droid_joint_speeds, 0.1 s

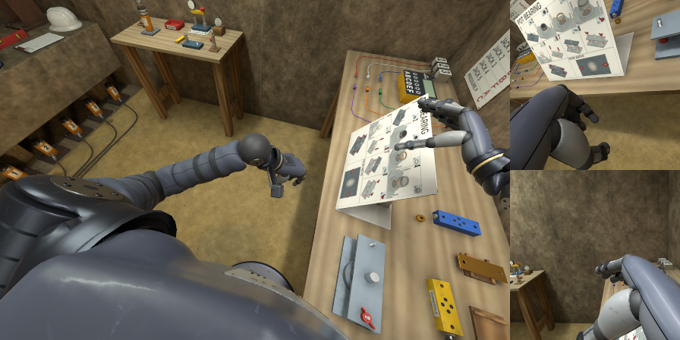R joints 28 55 -27 122 45 -32 68, 559 -152 369, 36 77 -53, 89 -11 43, 96, tips 15 -12 123, 21 106 124, 4 106 125, -13 107 122, -28 104 102. L joints 23 32 -43 127 37 -80 12, 411 60 151, 0 0 -100, -68 74 0, 18, tips 15 -23 124, 15 -70 125, 6 -44 75, -10 -41 66, -22 -39 60. Torso joints 800. Base. Camera 113 31 678, 48 24 -84, 44 -90 0

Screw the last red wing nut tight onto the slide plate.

[0.00, 0.00, 0.00, 0.00, 0.00, 0.00, 0.00, 0.00, 0.000, 0.000, 0.000, 0.000, 0.000, 0.000, 0.000, -0.050, 0.000, 0.000, -0.015, 0.005, 0.000, 0.000, 0.000, 0.00, 0.00, 0.00, 0.00, 0.00, 0.00, 0.00, 0.80, 0.000, 0.000, 0.000, 0.000, 0.000, 0.000, 0.000, 0.000, 0.000, 0.000, 0.000, 0.000, 0.000, 0.000, 0.000, 0.000, 0.000, 0.000, 0.00]
